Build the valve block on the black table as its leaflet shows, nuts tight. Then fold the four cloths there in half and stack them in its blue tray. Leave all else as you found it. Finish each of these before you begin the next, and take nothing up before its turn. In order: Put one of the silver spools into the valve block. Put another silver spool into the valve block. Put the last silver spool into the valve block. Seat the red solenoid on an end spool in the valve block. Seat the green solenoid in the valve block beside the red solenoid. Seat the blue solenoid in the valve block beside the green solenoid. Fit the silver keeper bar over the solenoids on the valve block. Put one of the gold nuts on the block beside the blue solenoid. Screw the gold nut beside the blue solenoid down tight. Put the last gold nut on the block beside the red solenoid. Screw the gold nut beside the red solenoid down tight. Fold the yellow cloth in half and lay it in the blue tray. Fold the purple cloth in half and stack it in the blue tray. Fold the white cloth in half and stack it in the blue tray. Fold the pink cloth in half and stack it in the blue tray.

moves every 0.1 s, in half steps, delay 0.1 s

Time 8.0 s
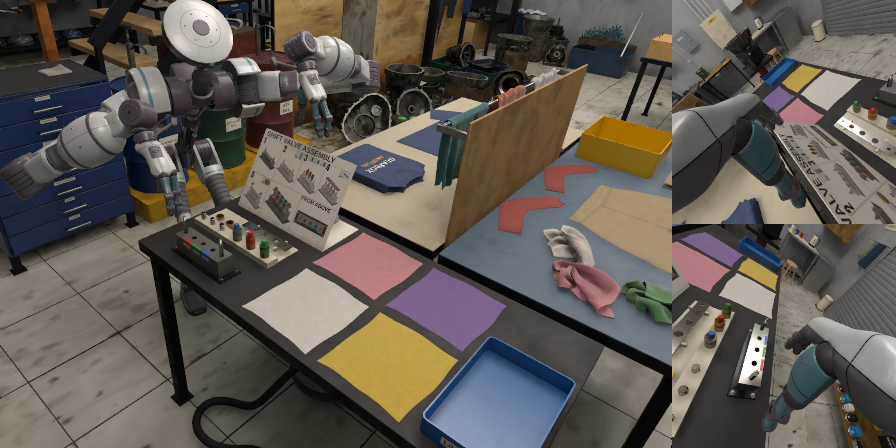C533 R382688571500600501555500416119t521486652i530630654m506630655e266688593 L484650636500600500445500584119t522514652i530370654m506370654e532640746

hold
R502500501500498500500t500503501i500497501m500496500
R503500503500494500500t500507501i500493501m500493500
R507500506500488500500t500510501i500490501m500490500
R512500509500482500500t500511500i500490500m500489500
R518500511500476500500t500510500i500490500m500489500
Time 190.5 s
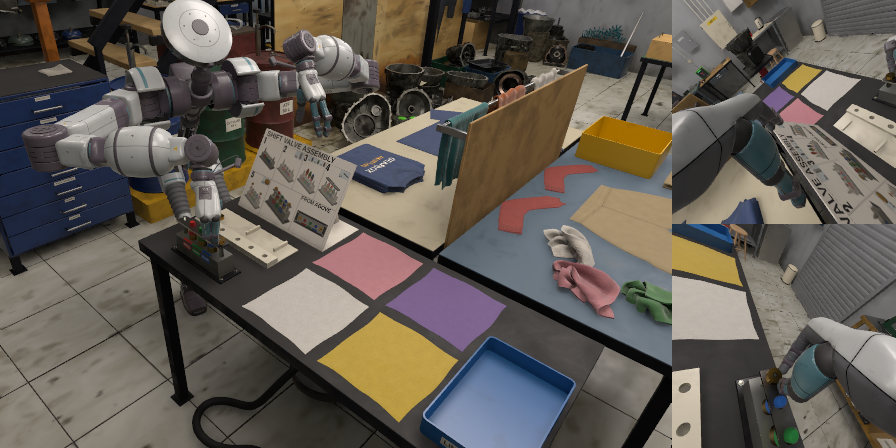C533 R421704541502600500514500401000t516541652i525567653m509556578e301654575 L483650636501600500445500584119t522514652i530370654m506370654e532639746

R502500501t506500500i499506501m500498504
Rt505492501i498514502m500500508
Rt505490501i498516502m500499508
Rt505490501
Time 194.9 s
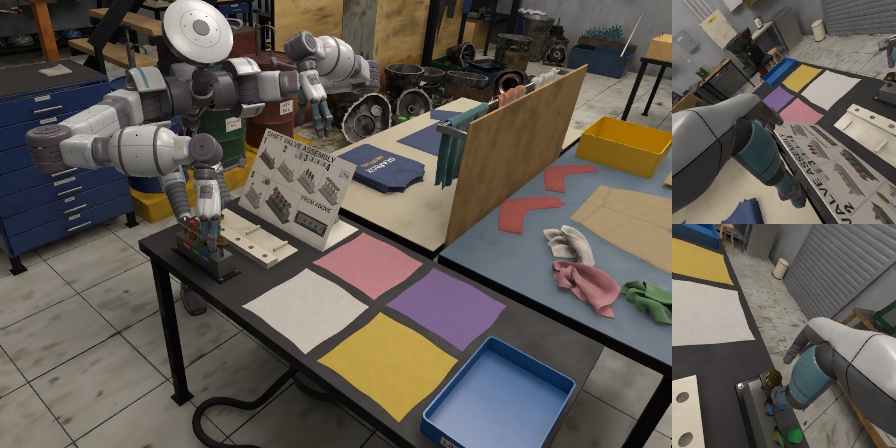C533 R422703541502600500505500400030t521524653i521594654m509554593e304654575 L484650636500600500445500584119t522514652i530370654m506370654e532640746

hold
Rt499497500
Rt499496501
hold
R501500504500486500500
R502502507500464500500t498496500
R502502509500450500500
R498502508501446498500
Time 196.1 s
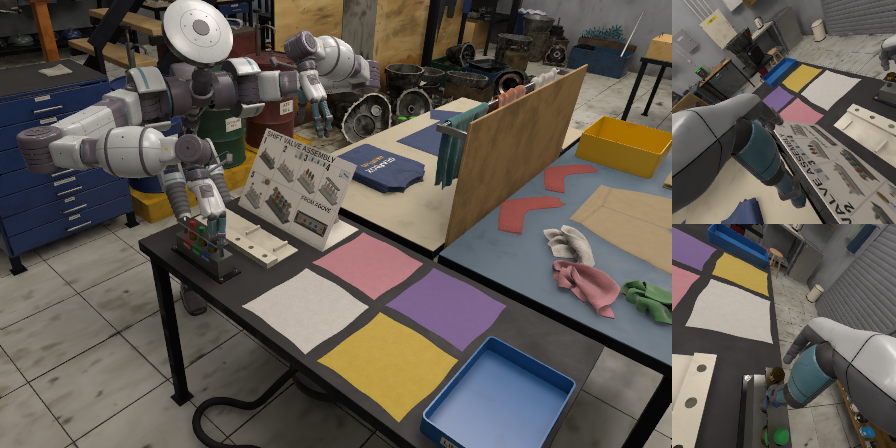C533 R423702543502600501534500406031t525523654i521594654m509554593e296657577 L483650636500600500445500584119t522514652i530370654m506370654e532640746

Rt492494499
Rt492495500
Rt492494500i500502500
R494502498500502500500t492490500i500505501
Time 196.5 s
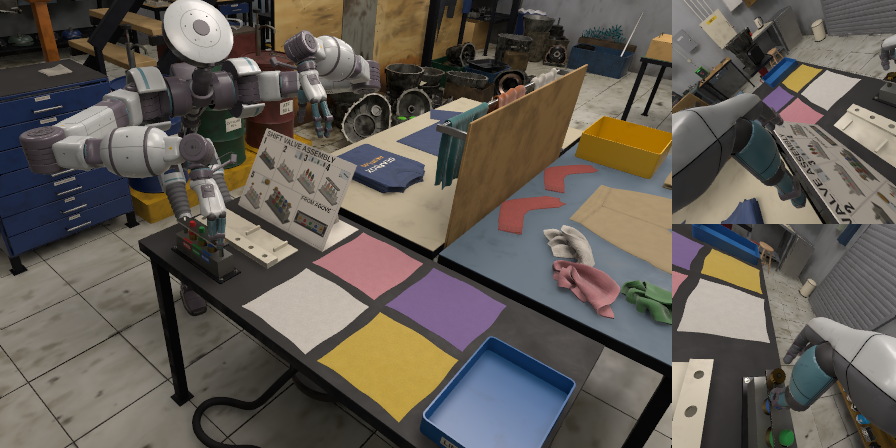C533 R424702543502600501532500405033t523521653i521594654m509554593e298657576 L484650636500600500445500584119t522514652i530370654m506370654e532640746

R494502498500504500500t491485499i500508500e502490501
R494502498499506502500t492482499i500510500e504494499
R496502499499508502500t494484498i500509500e502498499
R498502499500508500500e509500498
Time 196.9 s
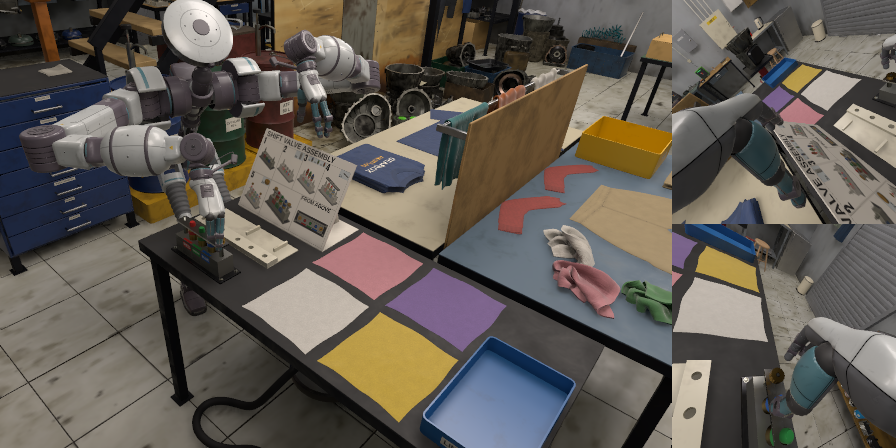C533 R423702543501600501529500404054t515505652i521604655m509554593e298655576 L483650636500600500445500584119t522514652i530370654m506370654e532639746

R502500499498508499500t504502501
R502498501498508499500t506508502
R500500500500508500500t506508502
R500500500500508500500
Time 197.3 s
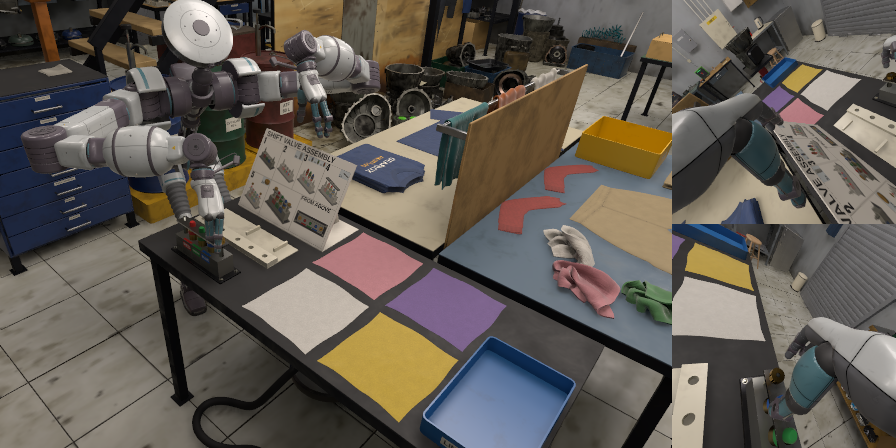C533 R423703542502600500523500403056t519505653i521608655m509554593e300656576 L484650636500600500445500584119t522514652i530370654m506370654e532640746

R500500500500506500500
hold
hold
hold
hold
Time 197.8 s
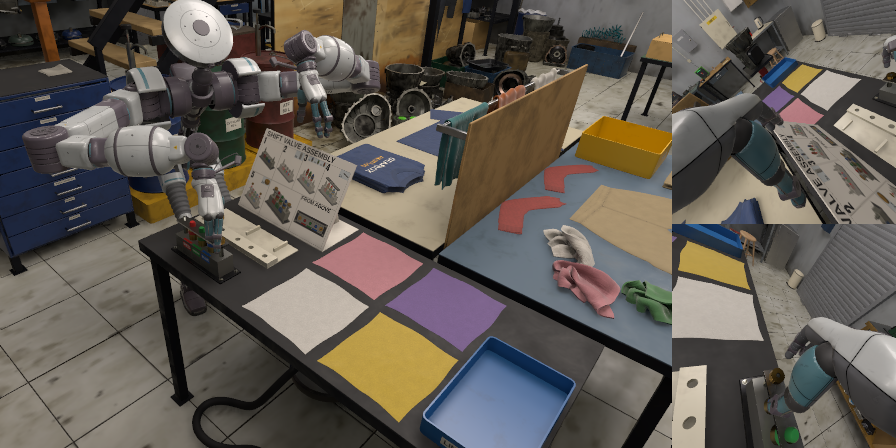C533 R423703542502600500520500402054t521507654i521608655m509554593e301656575 L484650636500600500445500584119t522514652i530370654m506370654e532640746

hold
R500500500500494500500
R499500502500474500500
R499500504500454500500
R497500503501444498500
R498500501501440498500
